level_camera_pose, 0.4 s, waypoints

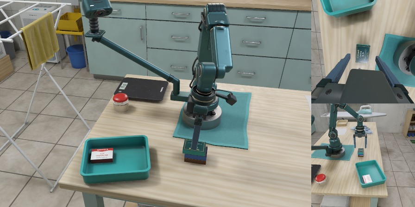R 120 609 732, -7 100 2, 21 0 98, 80. Camera 700, -1 55 83, 100 1 0
R530652433493600502521500598080

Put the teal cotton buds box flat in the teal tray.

R531662432493600501521500598080
